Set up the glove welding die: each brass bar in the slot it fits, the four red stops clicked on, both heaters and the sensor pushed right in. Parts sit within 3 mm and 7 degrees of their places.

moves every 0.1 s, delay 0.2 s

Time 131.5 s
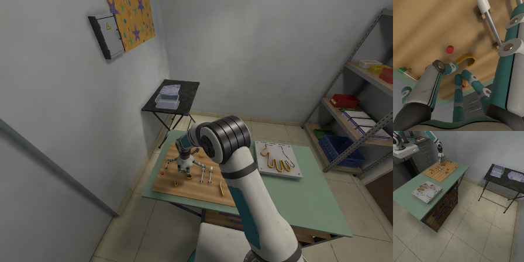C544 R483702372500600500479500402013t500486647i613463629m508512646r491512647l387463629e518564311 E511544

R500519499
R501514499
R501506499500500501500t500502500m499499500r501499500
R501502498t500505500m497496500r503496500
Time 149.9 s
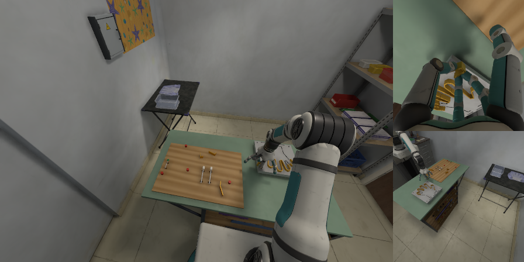C544 R606696381500600500548500588014t500482646i589471645m507511645r492512646l411471645e576561313 E511544

R562499511500529500500t500522486m498485492r501482491
R558499510500527499500
R552499508501524499500
R542498507501520499500
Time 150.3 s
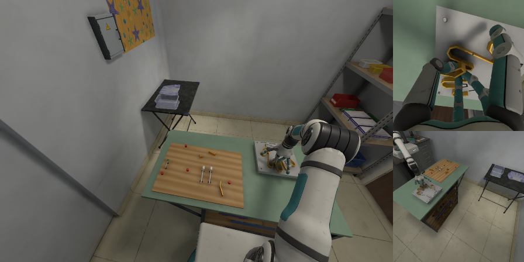C544 R634697387499600499582501557014t500482646i589471645m507511645r492512646l411471645e590573316 E511544

R533498506500516499500m499485493
R524499504500511499500
R516499502501507499500
R508499501501504499500
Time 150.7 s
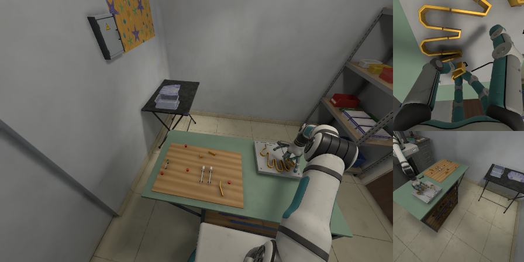C544 R652696390500600499595501532014t500482646i589471645m508511645r492512646l411471645e598585317 E511544

R503499500m500485493r500481491
hold
hold
hold
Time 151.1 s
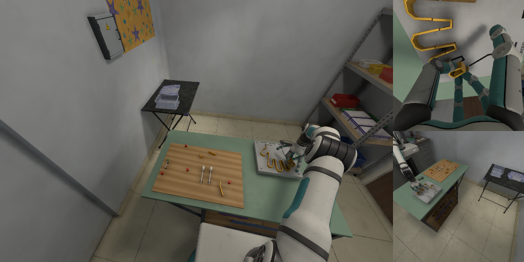C544 R655697391500600500596500527014t500482646i589471645m508511646r492512646l411471645e601588317 E511544

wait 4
Rt500522485m501485493r499481491
R499498499
R498498499
hold
hold
Rm502485493r499481491
